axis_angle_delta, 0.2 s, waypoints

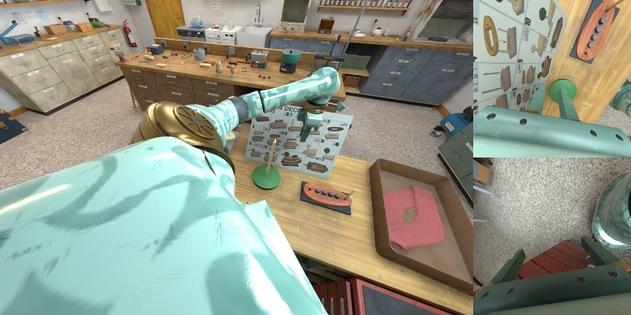R 16 -340 735, -37 -26 -89, 9 94 -31, 110. L 482 431 1067, 0 0 -100, -57 -82 0, 26. Base. Head 69 48. Camera 61 74 1484, 24 62 -75, 93 -36 0

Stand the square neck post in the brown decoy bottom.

right position: 0.0 0.0 0.0; rotation: 0.39 -0.92 0.00 0.4
left position: -7.3 9.5 -0.7; rotation: 0.00 0.01 1.00 30.9
base: 0.0 0.0 0.0
head: -0.7 0.1
